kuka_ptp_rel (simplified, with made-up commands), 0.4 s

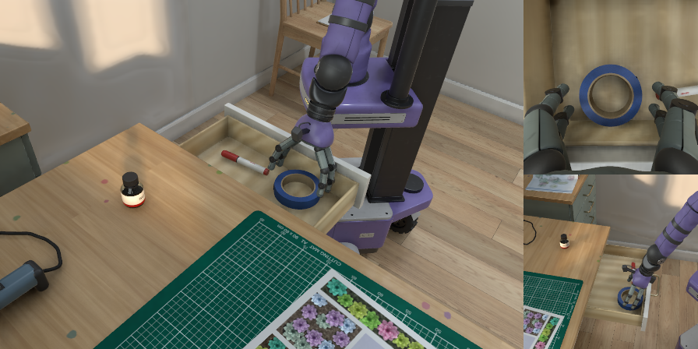R joints -79 28 -12 127 -10 9 122, 253 410 679, 22 22 -95, 72 -70 0, 120, tips 19 -68 147, 18 68 147, -18 68 147, -18 -67 147. Torso joints 339. Camera 465 1176 1373, -12 -74 -66, -99 11 6

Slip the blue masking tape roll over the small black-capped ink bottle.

PTP_REL {A1 -0.18, A2 4.34, A3 -0.29, A4 0.13, A5 0.66, A6 -4.42, A7 0.05}
GRIP(119.4)
